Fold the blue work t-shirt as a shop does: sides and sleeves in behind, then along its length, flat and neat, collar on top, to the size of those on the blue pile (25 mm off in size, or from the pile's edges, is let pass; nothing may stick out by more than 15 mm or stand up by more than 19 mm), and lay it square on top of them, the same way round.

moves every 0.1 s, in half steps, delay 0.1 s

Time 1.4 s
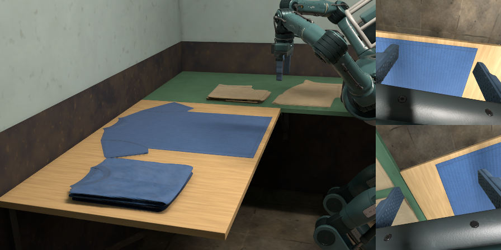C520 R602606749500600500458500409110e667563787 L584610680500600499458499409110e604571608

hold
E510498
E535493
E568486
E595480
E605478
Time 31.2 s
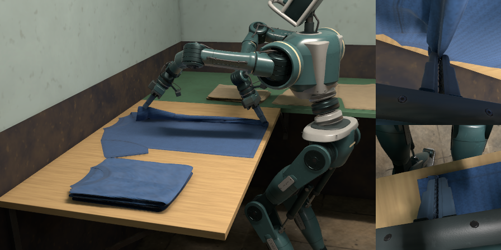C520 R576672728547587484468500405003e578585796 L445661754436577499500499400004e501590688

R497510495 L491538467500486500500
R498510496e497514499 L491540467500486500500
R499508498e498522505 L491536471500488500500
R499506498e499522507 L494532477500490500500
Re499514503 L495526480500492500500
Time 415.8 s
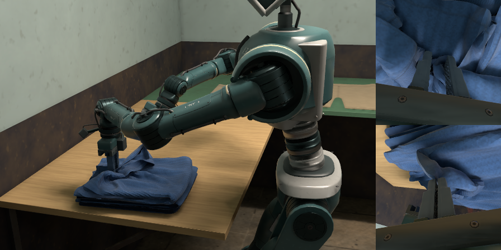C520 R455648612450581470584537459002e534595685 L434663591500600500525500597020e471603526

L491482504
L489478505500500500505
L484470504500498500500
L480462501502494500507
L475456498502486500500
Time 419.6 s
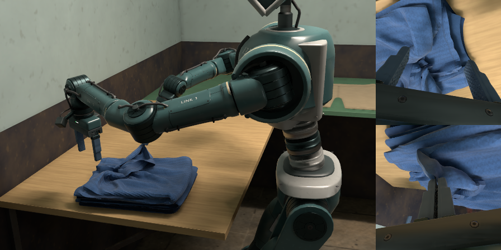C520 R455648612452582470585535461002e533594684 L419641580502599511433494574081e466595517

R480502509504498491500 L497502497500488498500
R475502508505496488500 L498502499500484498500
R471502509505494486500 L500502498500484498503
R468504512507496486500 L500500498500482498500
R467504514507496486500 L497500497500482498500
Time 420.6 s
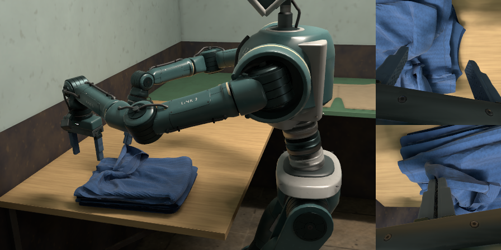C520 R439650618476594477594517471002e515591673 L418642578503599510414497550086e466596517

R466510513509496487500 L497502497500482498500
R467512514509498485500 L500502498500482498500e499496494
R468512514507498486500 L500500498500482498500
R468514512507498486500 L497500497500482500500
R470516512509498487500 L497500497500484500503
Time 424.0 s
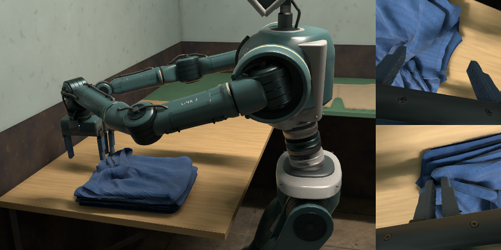C520 R425660623504599486597493477014e496591642 L417642577503599510403500524090e466596516

hold
hold
R500494500 L502500501
R500488502 L505500503500500500496
R500480502 L507500502500500498500
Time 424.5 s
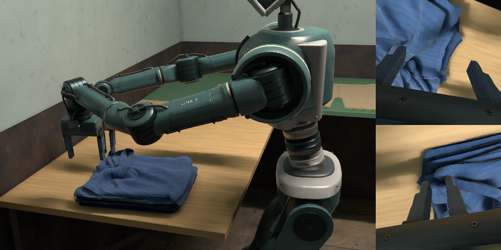C520 R424659623504599486597493477022e496591642 L417642577503599510403500524090e466596516

R500474502500500500503 L509500504500500498494
R500468502 L512500507
R500464502 L515500509501500498496
R500462500e499474511 L515500509
R502462500500500500509 L515500509499502496496
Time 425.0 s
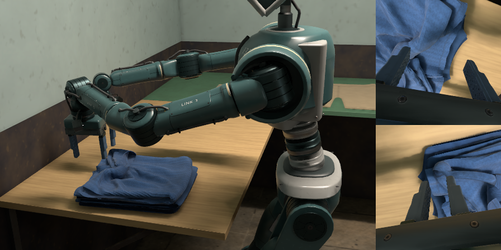C520 R424652623504599486597493477025e496588645 L420642579504599510403501524078e467597516

R509466496 L514500507
R517474492500500500505 L515500509500500498497
R523482486 L514500507501500498500
R528488481500500498504 L515500509501500498496
R532492480 L514500507500500498500
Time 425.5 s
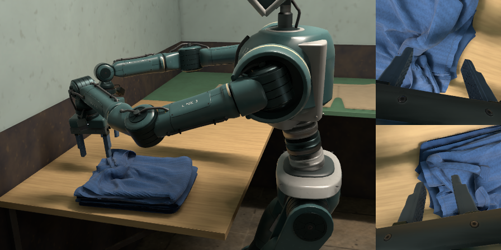C520 R427644622503599487597494477038e498584651 L424642581506599510403504525071e467598517

R533496482500500500504 L515500509500502498496
R533498482 L515500509500502498500
R532498480498500500503 L515500509500500498500
R530498480 L512500505500500498500
R525498484 L512500505501500498496
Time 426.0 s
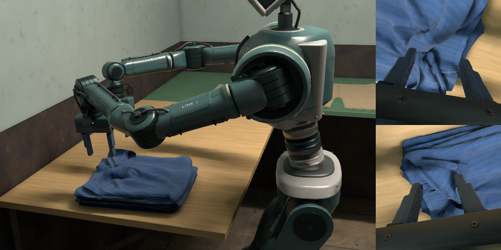C520 R437642616503599486597494477049e503585659 L428642583508599510403506525063e468599518

R519500487 L509500504
R513500493 L505500503500500498500
R505500497
hold
hold
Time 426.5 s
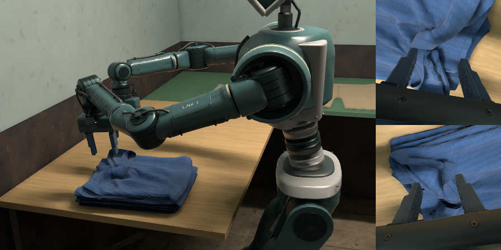C520 R440642614503599486597493477049e504585661 L430642584510599510404507525059e468600518

hold
L497500495500500500503
L491500488500500500510
L485502479498500500500
L481502474498500500507
L479502472498500500500
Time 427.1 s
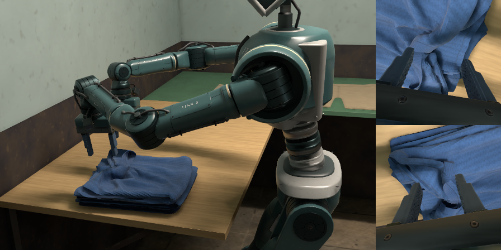C520 R440642614504599486597493477049e504585660 L428643582510599510404507525069e467599517

L478502470498500500507
L478502468
L478502468498500500507
L478502470496500501500
L478502470496500501507
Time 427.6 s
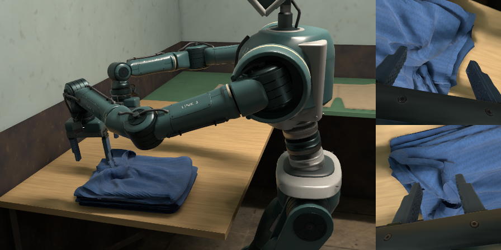C520 R440642614504599486597493477049e504585660 L421643573509599508404507525090e466598513

L478502470
L479502472499500502503
L482500478
L488500484498500500500
hold
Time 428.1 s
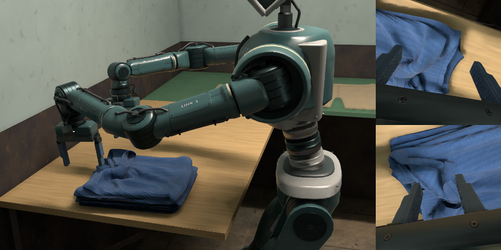C520 R440642614504599486597493477049e504585660 L416644566508600506403507525100e466596511

hold
hold
L503500505500502500497
R502500501500498500500 L507502511500506500491
R503500503500496500500 L513502517502512500500
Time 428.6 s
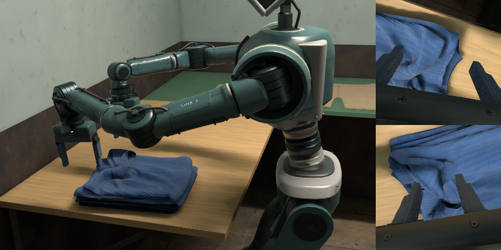C520 R440642614504599486597493477049e504585660 L416644566508600505404507526093e466596511

R501498506500496500500 L516502523502518500492
R501498504498494500500 L519502526502522500500
R501498506498494500500 L519504528502522501492
R501500506498494500500 L519506528502522501500
R501498506500494500500 L519508526502522500492
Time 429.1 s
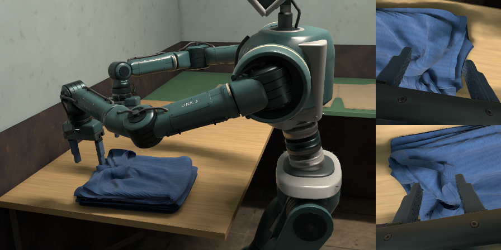C520 R441642615504599485598493482049e504585662 L421645573509599505411506545075e467598515

R501498506500494502500 L517508527502524500500
R501498506499494502500 L516510525502522500493
R501498506498494500500 L519510526502522500500
R501500506498494500500 L518510524504522499494
R501500506498494500500 L516512523502524500500
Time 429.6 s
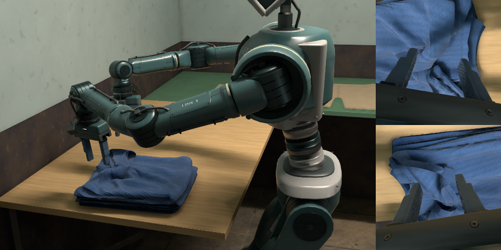C520 R441642616504599485599494487049e505585663 L426647580510599505421505561056e467598518

R503498503500494500500 L516516523502522500495
R503498505500496500500 L515516521502520500500
R501498506498496500500 L512516516500518500500
R501500504498496500500 L509512512500514500500
L507510511500510500500
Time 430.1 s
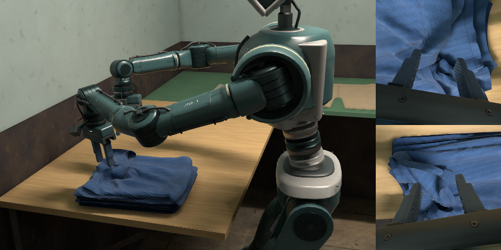C520 R442641618504599483600494492049e506585664 L430651585512599504435505576049e469600523

hold
R500500500 L500502500500502500500
hold
hold
L500504500
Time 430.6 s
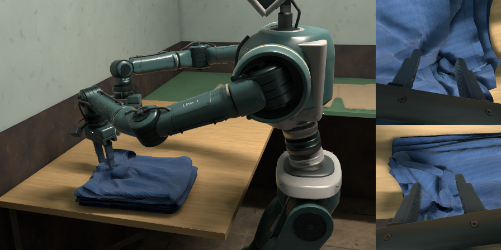C520 R442641618504599483600494493049e506585664 L430652586512599504437505577049e469600523

L500510502
L502518501
L502522501
L502524501
L500524502
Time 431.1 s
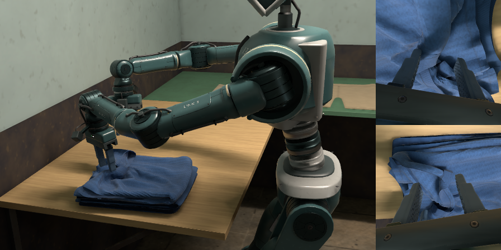C520 R442641618504599483600494493049e506585664 L430656586512599504437505577049e470601524

L500524502502500500500
L502522501
L502518500
L500514500
L500508500
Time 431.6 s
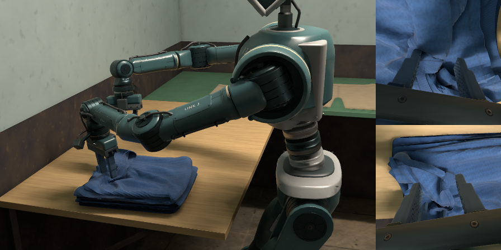C520 R442641618504599483600494493049e506585664 L431662586512599505437504577049e471604524

hold
L500500500500500500492
hold
hold
hold
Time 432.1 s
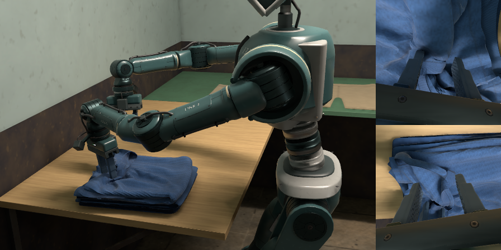C520 R442641618504599483600494493049e506585664 L431662586512599505437504578041e471604525

L500500500500500500492
hold
L500500500500500500492
hold
hold
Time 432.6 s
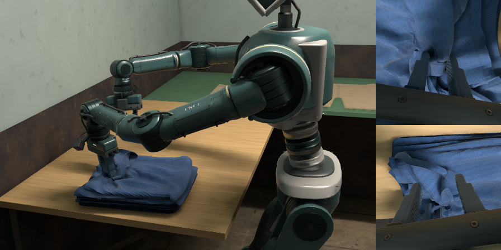C520 R442641618504599483600494493049e506585664 L431662586512599505437504578026e471604525

hold
L500500500500500502490
L500500500500500502490
L500502498500500500500
hold
hold
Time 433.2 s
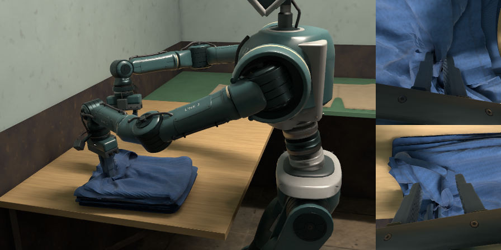C520 R442641618504599483600494493049e506585664 L431662586512599505437504577016e471604524

L500500502500500500492
L500500502500500500492
hold
L498500500500500500503
L500500500500500500497
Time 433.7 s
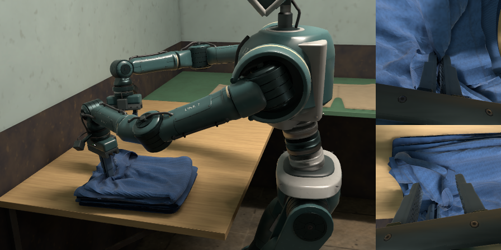C520 R442641618504599483600494493049e506585664 L431662586512599505437504577010e471604524

L500500500500500500495
L500500498
L500500498500500500503
L500500500500500500495
hold
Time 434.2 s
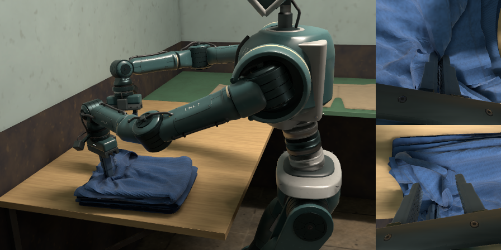C520 R442641618504599483600494493049e506585664 L431662586512599505437504578004e471604524

hold
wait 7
L498492499500496500509
L497484497500492500490
L497476497498488500500e493486489
L497472497498484500500
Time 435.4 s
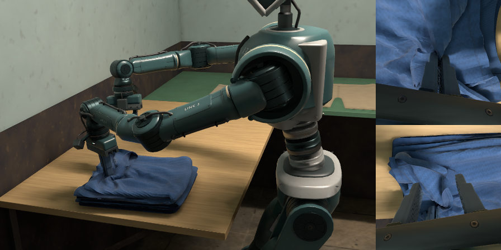C520 R442641618504599483600494493049e506585664 L430660586512599505434504575003e470603523

L493472496498480500500
L490478492500476500500
L490486492498472500500
L490494492498472500500
L490496492498472500500
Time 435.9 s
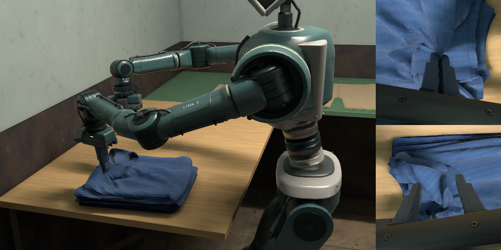C520 R442641618504599483600494493049e506585664 L428654584510599506420505559003e469601521

L490496492498472500500
L490496492498472500500
L488498493498472500500
L487498491498470500500
L488500493500470500500
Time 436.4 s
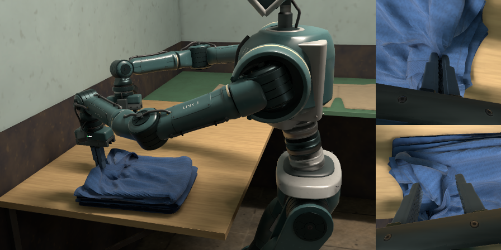C520 R442641618504599483600494493049e506585664 L425653582508599507407505536003e469601520

L490500492500472500500
L488502493498472500500
L488502493498472500500
L488502493499472502500
L487506491499472502500
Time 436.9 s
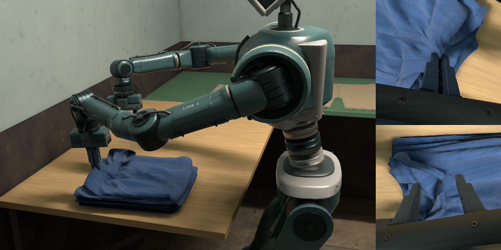C520 R442641618504599483600494493049e506585664 L422653580506600507401505510003e469602519

L488506493498472500500
L490508494498472500500
L490506494498474500500
L490508492500478500500
L493506496500482500500
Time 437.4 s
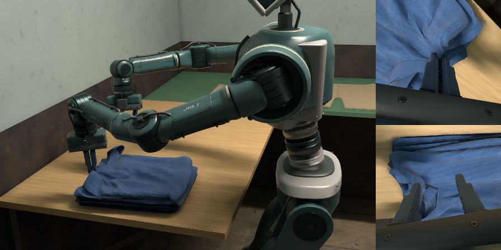C520 R442641618504599483600494493049e506585664 L419655578504600507401505485003e469602520

L495506497498486500500
L495504497498490500500
hold
hold
hold
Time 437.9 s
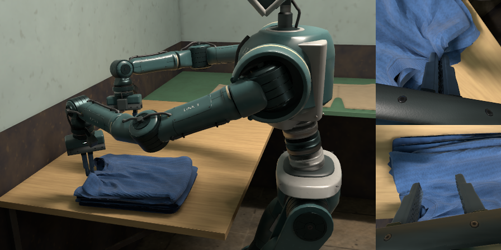C520 R442641618504599483600494493049e506585664 L418656577503600507403505476003e469603520

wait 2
R496500499
R491500496500502500500
R484500492500504500500
R477500489500506500500
R472502486500506502500
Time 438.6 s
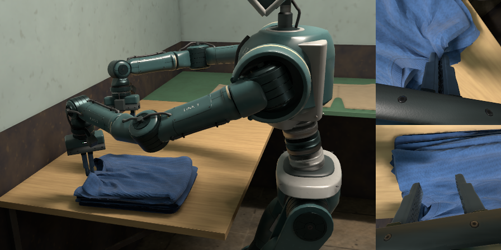C520 R439641616504598483599494490049e504585661 L418656577503600507403505476003e469603520

R468504485500508502497
R466506486500510500497
R466506486500510500500e479492464
R466508486502510500500
R468510485502510501500
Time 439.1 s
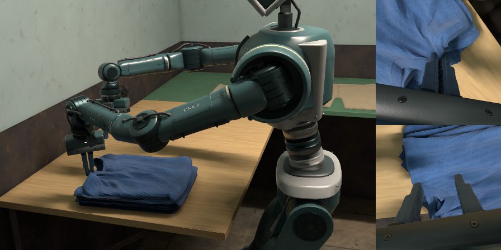C520 R431643613503599483598495483046e499584653 L418656577503600507403505476003e469603520

R468512485500510502500
R468514487500510500500
R470518489502510500500
R470522489502510500497
R473526492502508500497
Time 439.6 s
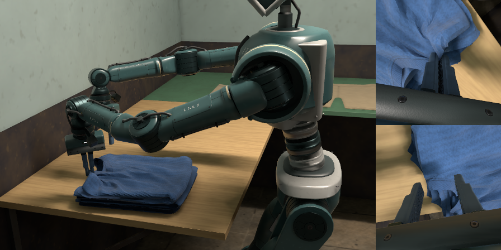C520 R422647609501599484596494473046e494585641 L418656577503600507403505476003e469603520

R480528493502508501500
R486532495502506501500
R493534498502504500500
R497532497500502500500
R500526498
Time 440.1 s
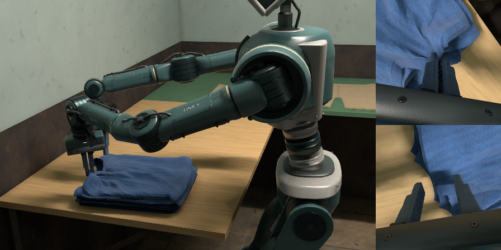C520 R419655608501599486595494468043e492587627 L418656577503600507403505476003e469603520

R500520500
R500514500
hold
R500502500
R500500500500500500494
